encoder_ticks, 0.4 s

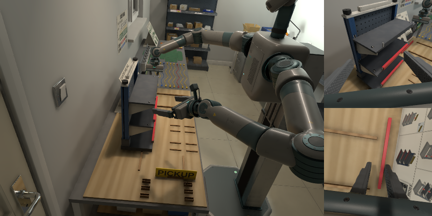R joints 80 54 -101 76 -78 66 -73, 650 -417 130, -1 22 -98, 100 2 0, 34. L joints 62 80 -77 135 52 -18 -146, 542 218 356, 61 -69 -39, -70 -70 13, 128. Torso joints 779. Base. Camera 550 1064 861, 1 -85 -53, -100 -6 7
2959,2660,898,2912,1155,2796,1217,34,2748,2953,1171,3589,2637,1847,387,128,779,0,0,2048

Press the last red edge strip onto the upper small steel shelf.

2961,2614,834,2805,1066,2787,1209,34,2747,2953,1171,3589,2636,1848,387,128,779,0,0,2048
